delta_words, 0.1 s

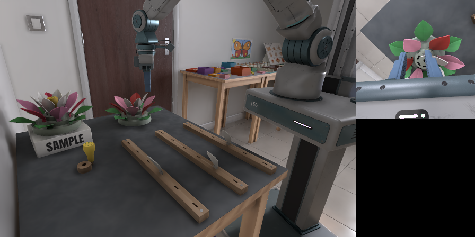R -110 176 757, 1 100 1, 10 1 -100, 33. Base. Camera 1080, 1 37 93, 100 -2 0

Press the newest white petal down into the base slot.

R right 0 B500500500
